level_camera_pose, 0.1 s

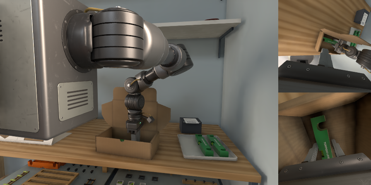R -15 338 849, 3 100 8, -31 8 -95, 46. L -246 85 899, 44 89 6, 89 -42 -19, 0. Base. Camera 365, 0 10 99, 100 0 0
R496585462503600508469508405046 L439521475544589506589458481000 B500500500

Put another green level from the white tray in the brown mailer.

R496576461505600507469508405046
